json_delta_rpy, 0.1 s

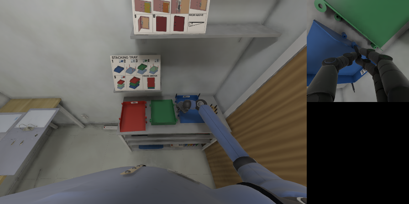R 787 -177 108, 49 3 -87, 62 69 37, 0, tips 0 -12 176, 15 12 179, -15 3 175. Base. Camera 131 5 980, 62 10 -78, 15 -99 0

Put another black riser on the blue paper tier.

{"arm": {"position": {"x": 0.4, "y": 0.0, "z": -0.6}}}
